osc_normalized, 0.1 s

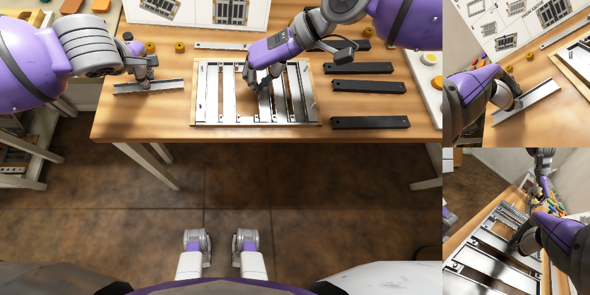R 448 -90 32, -1 3 -100, 2 100 3, 0, tips 15 41 123, 24 52 125, 6 52 125, -10 43 56. L 480 190 17, 0 0 -100, -99 -11 0, 12, tips 15 -33 125, 24 -60 125, 6 -61 125, -10 -40 66. Base. Head 0 69. Camera 132 0 434, 36 0 -93, 0 -100 0

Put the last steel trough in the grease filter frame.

[-0.001, -0.001, -0.016, 0.000, 0.000, 0.000, 1.00, 0.000, 0.000, 0.000, 0.000, 0.000, 0.000, 0.000, 0.000, 0.000, 0.000, 0.000, 0.000, 0.000, 0.000, 0.000, 0.000, 0.000, 0.000, 0.75, 0.000, 0.000, 0.000, 0.000, 0.000, 0.000, 0.000, 0.000, 0.000, 0.000, 0.000, 0.000, 0.000, 0.000, 0.000, 0.000, 0.000]
